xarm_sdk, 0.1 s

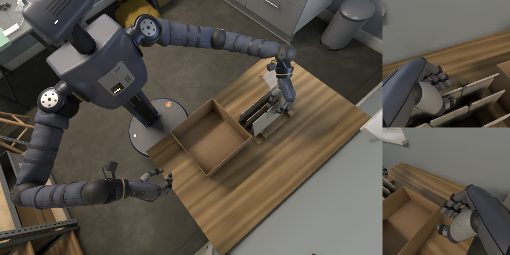R 536 -117 266, -15 65 -74, 97 23 0, 18, tips 15 30 124, 21 63 125, 4 63 125, -12 64 122, -28 66 109. L 637 403 140, -5 -51 -86, -99 13 -3, 20, tips 15 -29 124, 21 -64 125, 4 -64 125, -13 -65 122, -28 -67 110. Base. Camera 716 -26 924, -34 14 -93, 69 71 -14
right.set_servo_cartesian([536.0, -116.8, 266.0, 180.0, -41.9, 103.1])
right.set_gripper_position(159)
right.move_thumb(15.1, 30.4, 123.8)
right.move_index(21.0, 63.4, 125.4)
right.move_middle(4.1, 63.3, 125.4)
right.move_ring(-12.5, 63.6, 121.8)
right.move_little(-27.6, 65.6, 109.3)
left.set_servo_cartesian([636.8, 403.4, 140.3, -178.2, -31.0, -98.5])
left.set_gripper_position(176)
left.move_thumb(15.0, -29.3, 124.4)
left.move_index(21.0, -63.9, 125.3)
left.move_middle(3.7, -64.4, 125.0)
left.move_ring(-12.5, -64.8, 121.6)
left.move_little(-27.5, -66.6, 109.6)
base.move(0.0, 0.0, 0.0)

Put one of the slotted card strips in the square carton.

right.set_servo_cartesian([535.8, -117.0, 265.7, 180.0, -41.9, 103.1])
right.set_gripper_position(157)
right.move_thumb(15.2, 30.0, 123.9)
right.move_index(20.9, 63.6, 125.3)
right.move_middle(4.1, 63.6, 125.2)
right.move_ring(-12.5, 63.5, 121.8)
left.set_servo_cartesian([638.4, 403.4, 140.3, -178.2, -31.0, -98.5])
left.set_gripper_position(103)
left.move_thumb(15.0, -33.8, 124.4)
left.move_index(21.0, -59.0, 125.4)
left.move_middle(3.7, -60.4, 125.0)
left.move_ring(-12.5, -60.3, 121.6)
left.move_little(-27.5, -61.1, 109.6)
base.move(0.2, 0.0, 0.0)
